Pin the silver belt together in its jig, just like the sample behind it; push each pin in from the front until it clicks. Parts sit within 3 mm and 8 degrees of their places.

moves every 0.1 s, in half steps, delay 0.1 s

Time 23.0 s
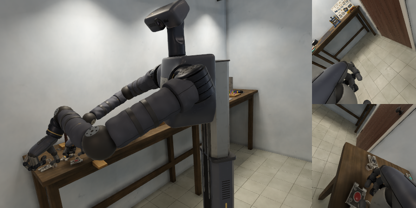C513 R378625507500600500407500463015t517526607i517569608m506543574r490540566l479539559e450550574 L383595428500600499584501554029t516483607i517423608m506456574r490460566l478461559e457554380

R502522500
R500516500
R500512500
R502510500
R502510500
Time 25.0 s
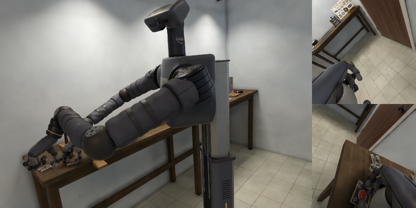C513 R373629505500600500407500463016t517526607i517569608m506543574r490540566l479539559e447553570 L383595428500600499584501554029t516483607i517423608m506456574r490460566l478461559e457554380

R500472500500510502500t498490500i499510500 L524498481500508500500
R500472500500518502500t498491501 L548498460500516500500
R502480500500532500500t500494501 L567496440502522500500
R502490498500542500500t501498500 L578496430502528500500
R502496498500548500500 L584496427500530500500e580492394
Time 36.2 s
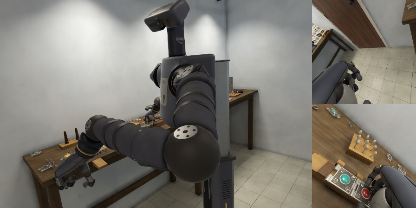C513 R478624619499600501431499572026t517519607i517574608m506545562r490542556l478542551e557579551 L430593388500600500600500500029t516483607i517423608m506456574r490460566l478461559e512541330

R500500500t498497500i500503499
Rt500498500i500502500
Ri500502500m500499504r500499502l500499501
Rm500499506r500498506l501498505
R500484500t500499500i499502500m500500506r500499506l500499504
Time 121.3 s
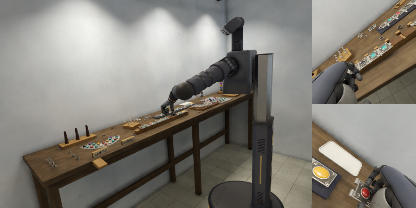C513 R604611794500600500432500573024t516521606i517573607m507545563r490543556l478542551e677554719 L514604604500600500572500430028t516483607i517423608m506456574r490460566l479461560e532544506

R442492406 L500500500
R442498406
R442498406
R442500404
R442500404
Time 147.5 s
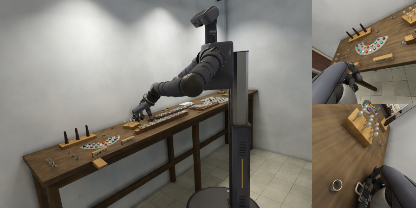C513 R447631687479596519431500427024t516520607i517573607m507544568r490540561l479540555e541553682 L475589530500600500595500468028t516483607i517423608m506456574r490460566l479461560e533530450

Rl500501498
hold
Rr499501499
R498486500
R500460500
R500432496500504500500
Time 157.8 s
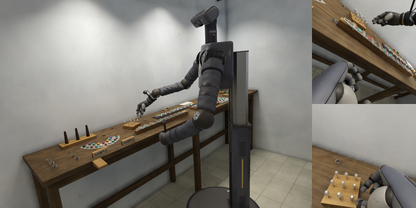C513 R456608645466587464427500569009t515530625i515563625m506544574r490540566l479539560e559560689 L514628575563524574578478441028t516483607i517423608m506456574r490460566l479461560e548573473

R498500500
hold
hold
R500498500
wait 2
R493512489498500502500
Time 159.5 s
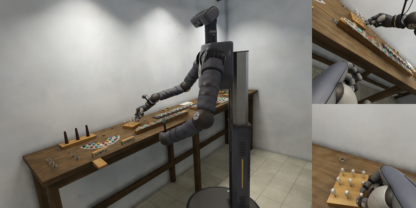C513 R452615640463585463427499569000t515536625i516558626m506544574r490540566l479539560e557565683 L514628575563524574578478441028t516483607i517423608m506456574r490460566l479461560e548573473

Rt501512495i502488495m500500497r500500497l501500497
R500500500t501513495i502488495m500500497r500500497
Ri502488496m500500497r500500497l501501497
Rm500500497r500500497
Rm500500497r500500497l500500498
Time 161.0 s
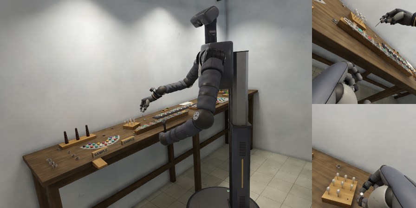C513 R470599645458588481422476558000t515537624i516558625m507544563r490542557l478541551e572556696 L514628575563524574578478441028t516483607i517423608m506456574r490460566l479461560e548573473

R609502517544484515500e571466536
R609504517544484515500e568464530
R607504519542484515500e566462526
R609504519542482517500e561458523
R609504519542482517500e553458520
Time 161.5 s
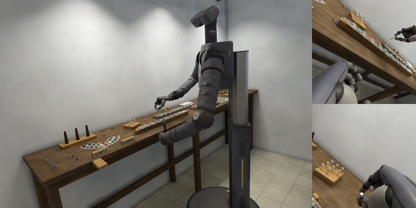C513 R499599651446584508421446530000t515537624i516558625m507545563r490543556l478542550e590546704 L514628575563524574578478441028t516483607i517423608m506456574r490460566l479461560e548573473

R609504519544484515500
R607506521544484515500
R607506521544484515500t503512496
R607506521544484515500
R609506521542482517500
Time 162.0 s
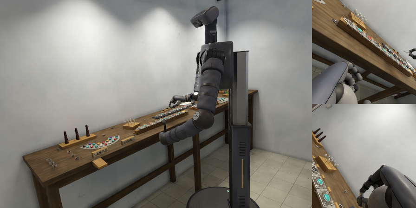C513 R531599658430564531430430489000t515537624i516558625m507545563r490543556l478542550e600536707 L514628575563524574578478441028t516483607i517423608m506456574r490460566l479461560e548573473

R610508523542482517500
R608516523544484515500
R601528522542486515500
R581554518534488512500
R556576513523492507500
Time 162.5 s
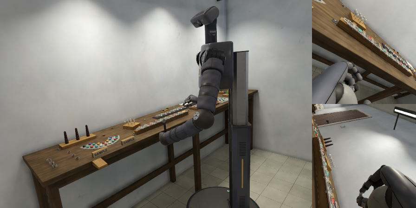C513 R556602663418542539443431456000t515537624i516558625m507545563r490543556l478542550e607538705 L514628575563524574578478441028t516483607i517423608m506456574r490460566l479461560e548573473

R527584507513496505500
R508578503e504558469
R497556504
R495532505
R493516507
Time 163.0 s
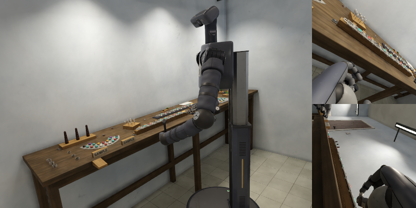C513 R560620665415536539447433448000t515537624i516558625m507545563r490543556l478542550e608550699 L514628575563524574578478441028t516483607i517423608m506456574r490460566l479461560e548573473

R493506509
R491502509
R491500509
hold
hold
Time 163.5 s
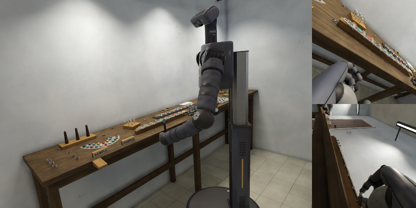C513 R558622667416537539447433449000t515537624i516558625m507545563r490543556l478542550e608550699 L514628575563524574578478441028t516483607i517423608m506456574r490460566l479461560e548573473

hold
hold
R500502504502494502500
R501502508504490503500
R497502510
R495500509
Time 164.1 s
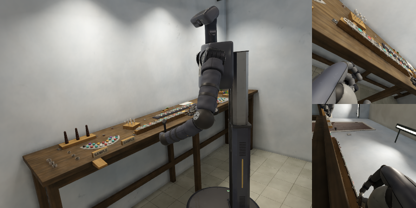C513 R558622668414535536450433445000t515537624i516558625m507545563r490543556l478542550e607549700 L514628575563524574578478441028t516483607i517423608m506456574r490460566l479461560e548573473

R493498505500498500500
R493498505
R495500507
R497500506
hold
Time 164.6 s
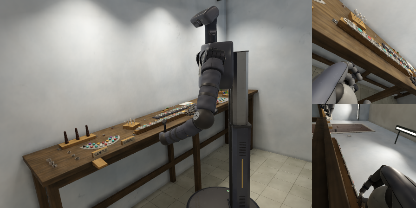C513 R557622670413535535451433445000t515537624i516558625m507545563r490543556l478542550e606549700 L514628575563524574578478441028t516483607i517423608m506456574r490460566l479461560e548573473

R498500500
hold
R500500500
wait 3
R502500500
hold
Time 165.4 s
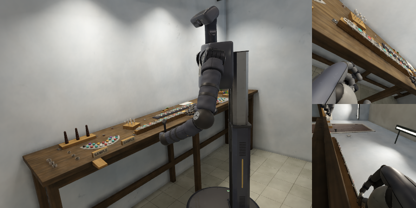C513 R557622670413535535450433445000t515537624i516558625m507545563r490543556l478542550e606549700 L514628575563524574578478441028t516483607i517423608m506456574r490460566l479461560e548573473

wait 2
R495500507
R490500513
R486498516t503511497i502487495
R488500514
R489500511
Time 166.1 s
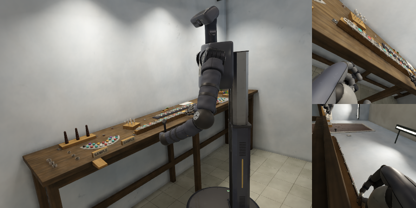C513 R555622672413535535451433445000t516537624i517557625m507545563r490543556l478542550e606548701 L514628575563524574578478441028t516483607i517423608m506456574r490460566l479461560e548573473

R489500511t501509497i501491497
Rt499503499i500497499
R497502504t499499500i500501500
R498500502t499498500i500502500
R502500498t500496500i500503500
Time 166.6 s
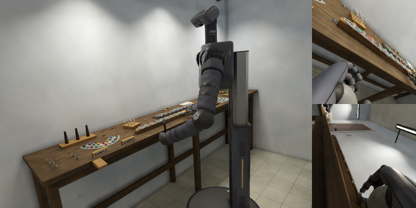C513 R553622674413535535451433445002t517536624i516559625m507545563r490543556l478542550e605547701 L514628575563524574578478441028t516483607i517423608m506456574r490460566l479461560e548573473

R511500489t500497500
R518500480t499505500i500496500m500498511r500497510l501497509
R518498480t498505500
R514498484t499506500i500495500r500498508
Rt499505500i500495500
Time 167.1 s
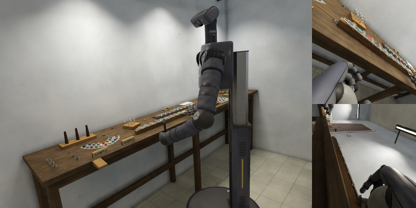C513 R556622670413535535450433445000t515537625i516557626m507543573r490540565l479539559e607548700 L514628575563524574578478441028t516483607i517423608m506456574r490460566l479461560e548573473

Rt500505500i500495500
Rt500502499i500497499
Rt501507498i501493498m500500499r500500499l500500499
Rt501506498i501495498m500500497r500500497l500500497
R495500505
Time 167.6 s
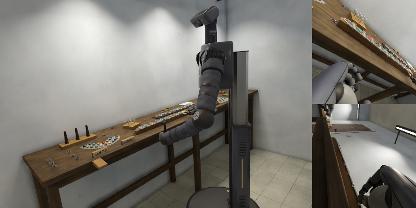C513 R557622670413535535450433445000t515542624i516553626m507543572r490540564l478539557e607548700 L514628575563524574578478441028t516483607i517423608m506456574r490460566l479461560e548573473

R491502509m500500497r500500497l501501498
R487502512m500500497r500501498l501501498
R488500514t500505499r500501498
R488500516t500504499i501496499l500500499
R484500518t500507498i501492498
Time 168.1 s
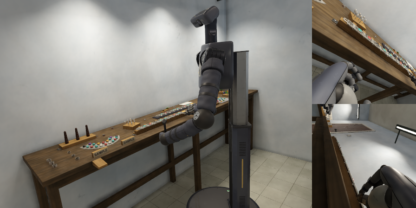C513 R555622672413535535451433445000t516543624i517554626m507543569r490541561l479540555e606548701 L514628575563524574578478441028t516483607i517423608m506456574r490460566l479461560e548573473

R480500521
R478502521 L498500502
R480502521t499507498r500501499
R482500518t500509497i502490496m500501499
R486500514m500501498r500501498l500501499
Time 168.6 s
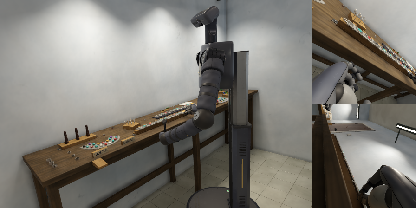C513 R552622675413535535451433445000t517543624i517553626m507544568r490542560l479540555e605547702 L515628575563524574578478441028t516483607i517423608m506456574r490460566l479461560e548573473

R486500514t499507498i501491497m500500499r500500499
hold
hold
R497500504
R505494495500502500500 L498496502
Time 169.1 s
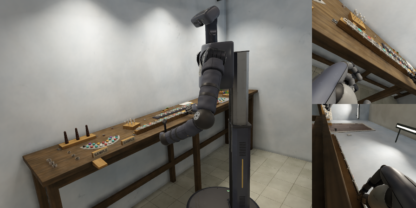C513 R552621675413535535451433445000t516543625i516554626m507544567r490542560l478541554e605547702 L515628575563524574578478441028t516483607i517423608m506456574r490460566l479461560e548573473

R507470491492506497500t499502498i501496498m500500502r500499502l500499501 L498474502
R503442490481510496500t500494499i500504499m500500505r500499504l500500502 L498448498e486472469
R482426484469518496500t500488500i499511500m500500506r500499505l501498503 L497426490e483458458
R455426479459524493500m500500505r500500504l501498503 L493416479e486450451
R422450475455528491500l501499503 L482428454e496450452
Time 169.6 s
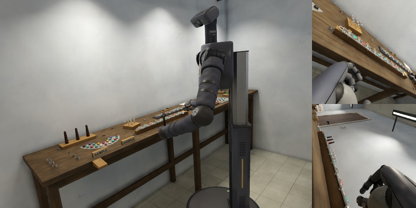C513 R547606671421549537440425472007t515531625i516563626m507544574r490540565l479539558e604536706 L513611572562524574578478441028t516483607i517423608m506456574r490460566l479461560e545565465

R400476474455528491500l500500502 L474454433e505456457
R390492473453528494500 L469496423
R390496473455526493500 L471534425
R390496473455526493500 L479566446
R390496475455526491500e459550481 L488582469
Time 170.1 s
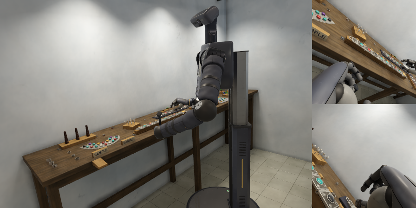C513 R518605663434569530434428521009t515530625i515564626m507544575r490541566l479539559e598544704 L506617554563524574578478441028t516483607i517423608m506456574r490460566l479461560e548561460

R390498477455526491500e453552477 L494578487
R390498477457526491500e448556470 L498562496
R390498477457528491500e443558463 L500534500
R392498475455528491500e436558457 L502512500
R392498475455528491500e430554454
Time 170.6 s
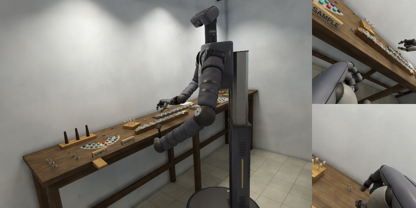C513 R491605657445582515439448560009t515530625i515564626m507544575r490541566l479539559e583559695 L506628553563524574578478441028t516483607i517423608m506456574r490460566l479461560e548568467

R392498477455526491500e425548449
R390498477455526491500e421540445
R392500477455526491500e416532440
R397500478457526493500e416522438
R405502479461524493500
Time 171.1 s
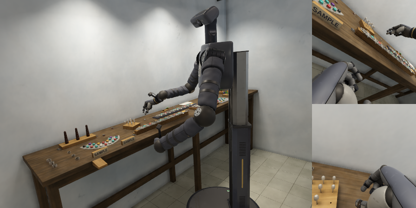C513 R462605650452587491455484588009t515530625i515564626m507544575r490541566l479539559e562569680 L506628553563524574578478441028t516483607i517423608m506456574r490460566l479461560e548567467

R430512484471518493500
R457522491481512496500
R480518498492506499500
R496506500498502500500
hold
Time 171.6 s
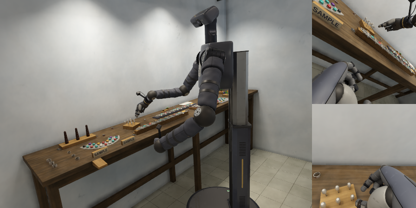C513 R451608647454587482463500593009t515530625i515564626m507544575r490541566l479539559e553571672 L506628553563524574578478441028t516483607i517423608m506456574r490460566l479461560e548567467

hold
R487512495498500504500
R475522491499500506500
R477524491499500506500
R485520494
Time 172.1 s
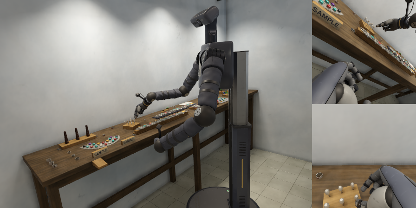C513 R447612645451585481463500593009t515530625i515564626m507544575r490541566l479539559e552572669 L506628553563524574578478441028t516483607i517423608m506456574r490460566l479461560e548567467

R492518497
R494516499t500505500i501494500
Rt500506500
R500504500t500506500i501493500
R500502500t500506500i500493500
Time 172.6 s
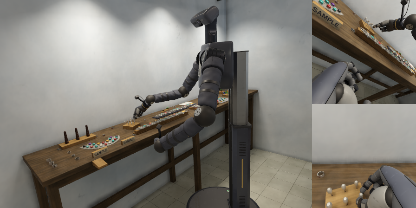C513 R446615645451585481463500593002t515535625i516559626m507544575r490541566l479539559e551573667 L506628553563524574578478441028t516483607i517423608m506456574r490460566l479461560e548567467

Rt500503498i500495498
Rt500508497i501491496m500500498r500500498l500501499
Rt501513495i502487494m500500497r500500497l501500497
Rt501514495m500500497l501500497
Rm500500497r500500497l501500497
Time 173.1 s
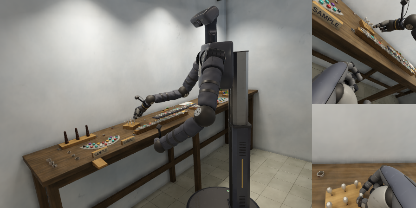C513 R445616645451585481463500593000t515536624i516557625m507544572r490541563l479539557e551573667 L506628553563524574578478441028t516483607i517423608m506456574r490460566l479461560e548567467

Rm500500497r500500497
Ri502487495m500500497l500500498
R500496500m500500497r499500497l500500498
R500480500e497492510
R502460502t502512496m500500497r500501497l500501498e496488517
